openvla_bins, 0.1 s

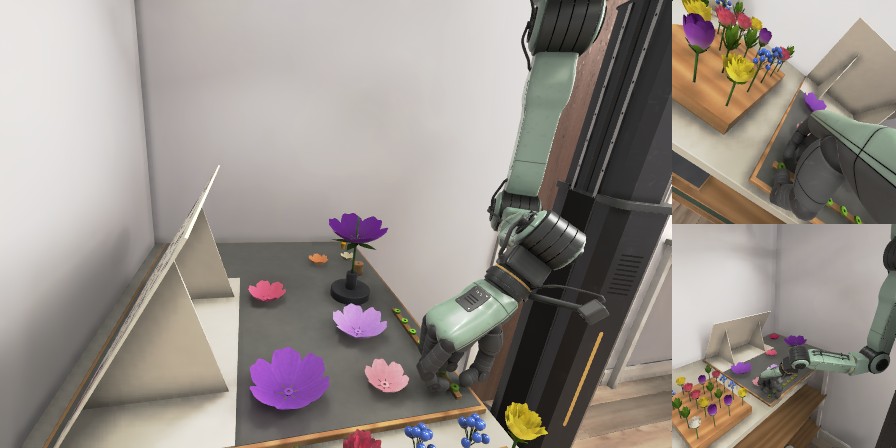R 176 247 498, -9 95 31, -96 0 -27, 8, tips 22 37 128, 24 76 130, 8 52 90, -13 48 80. Base. Camera 391, 9 -95 -31

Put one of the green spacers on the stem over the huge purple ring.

128 129 128 128 128 128 19 128 128 128 128 128 128 128 128 128 128 128 128 128 128 128
